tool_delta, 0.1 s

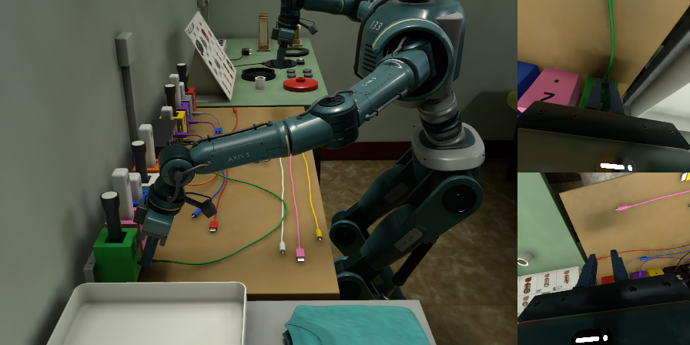R 59 458 1777, -21 98 0, 1 1 -100, 26. L -227 600 877, -35 94 1, -1 0 -100, 11. Base. Camera 638, -1 43 90, 100 2 0

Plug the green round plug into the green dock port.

R500500500 L501499499500501500513 B500500500
